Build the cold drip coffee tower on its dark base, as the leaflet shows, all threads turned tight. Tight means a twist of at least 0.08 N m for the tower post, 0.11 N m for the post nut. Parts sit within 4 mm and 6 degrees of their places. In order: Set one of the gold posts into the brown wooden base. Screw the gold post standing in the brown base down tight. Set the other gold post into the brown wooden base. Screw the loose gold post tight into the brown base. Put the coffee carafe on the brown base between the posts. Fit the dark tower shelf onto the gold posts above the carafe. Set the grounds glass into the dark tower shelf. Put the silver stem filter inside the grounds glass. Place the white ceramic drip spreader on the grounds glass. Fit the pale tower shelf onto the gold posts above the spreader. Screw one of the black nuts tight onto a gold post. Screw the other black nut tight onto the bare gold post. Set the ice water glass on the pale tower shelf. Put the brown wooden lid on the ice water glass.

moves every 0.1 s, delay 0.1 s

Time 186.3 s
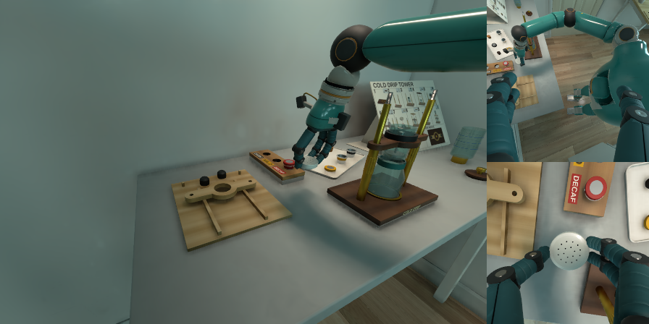C524 R536544359484596523580499559046t500469646i512531647m488532646e595488289 L468418289569572494509483402126t500575645i512426647m488426647e399437260 E491524

R520464511502519501500t500508498m500495499
R526464508500519500500t500507498
R531465506499519500500i500494499m500496499
R534468503498518499500t500506499e510479498
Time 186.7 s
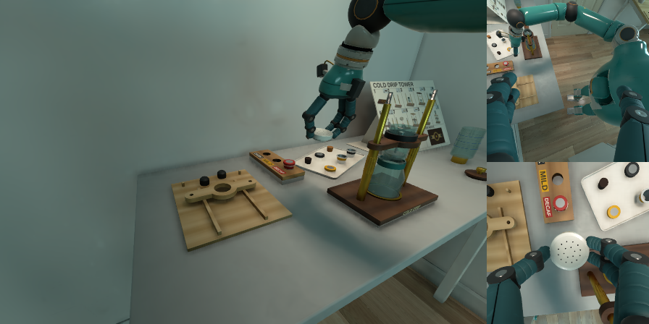C524 R547526365491595529595500531045t500470645i512531647m488532646e599479289 L468418289569572494509483402126t500575645i512426647m488426647e399437260 E491524

R537471500497518499500
R538476495496519499500t500507499i500493499
R539480491496519500500
R539487486497518500500
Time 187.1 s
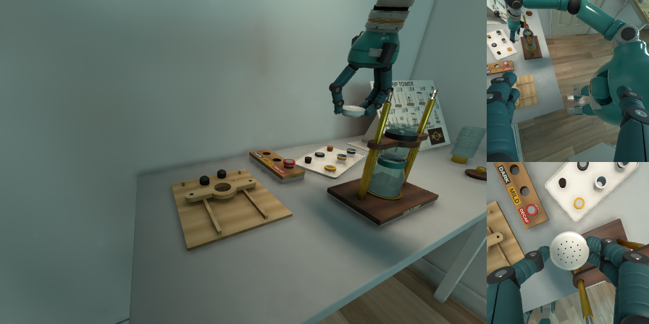C524 R561515365499596527600499506045t500469646i512531647m488532646e603473287 L468417289569572494509483402126t500575645i512426647m488426647e399436261 E491524

R538494482497518499500i500494499
R535499482497517499500t500506499
R531503484497515500500m500497500
R519511490498509500500t500505499i500495499
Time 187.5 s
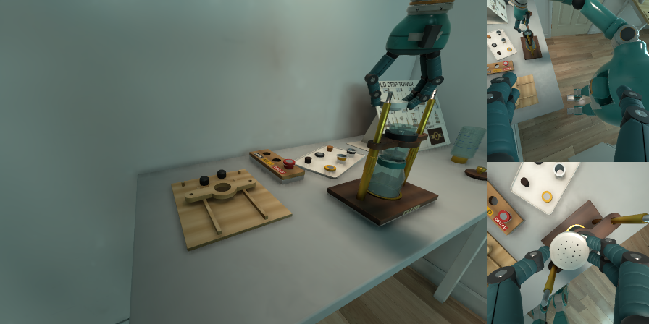C524 R579512357506598521597499476045t500469646i512531647m488532646e613470280 L468417289569572494509483402126t500575645i512426647m488426647e399437261 E491524

R509516496499504500500
R502511499
R500503500
hold
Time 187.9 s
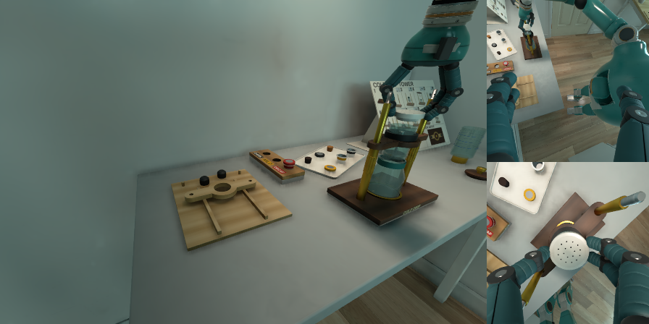C524 R583517355507598519595499470046t500469646i512531647m488532647e615472278 L468417289569572494509483402126t500575645i512426647m488426647e399436261 E491524

R500500500m500498499
R500501500
R499505500500500501500
R499508501500500502500m500497500
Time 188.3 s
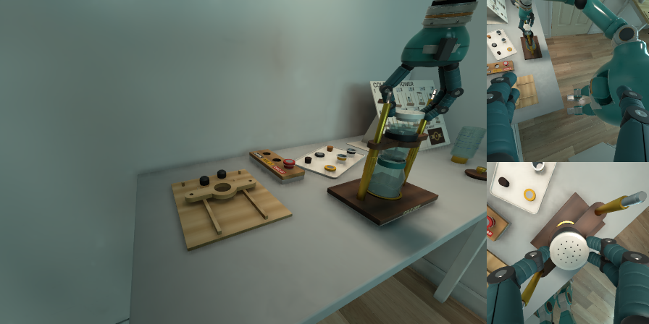C524 R583518355507598519596499470046t500469646i512531647m488532646e615472278 L468417289569572494509483402126t500575645i512426647m488426647e399436261 E491524

R500509501t500506499i500494499m500496500e501500499
R500508500
R500506500
R500507500
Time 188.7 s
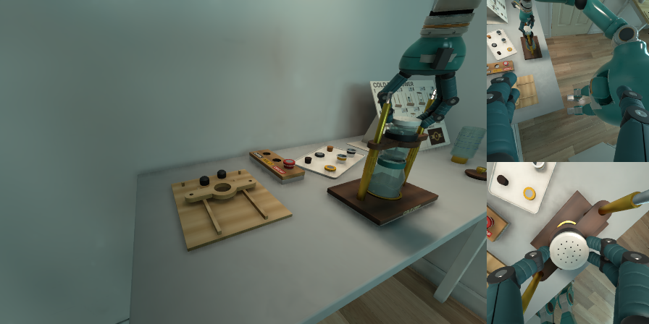C524 R583521355505598519596500470046t500469646i512531647m488532647e615473278 L468418289569572494509483402126t500575645i512426647m488426647e399437261 E491524

R500504500
Rt500505499i500495499m500497500
hold
Rm500498499
R500501500t500503499i500496499
Rt500501500i500499500m500499500
Rt500499500i500501500m500501500
Rt500498500i500502500m500502500
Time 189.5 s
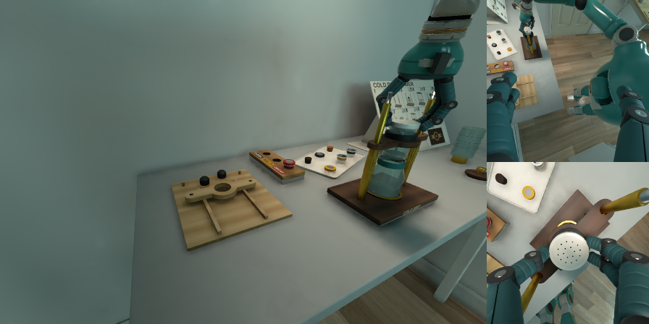C524 R583522355505598519596501470047t500468646i512531647m488532646e615473278 L468418289569572494509483402126t500575645i512426647m488426647e399437261 E491524

Rt500497500i500504500m500504500
Rt500496500i500505500m500505500
Rt500491500i500508500m500508500
Rm500505500
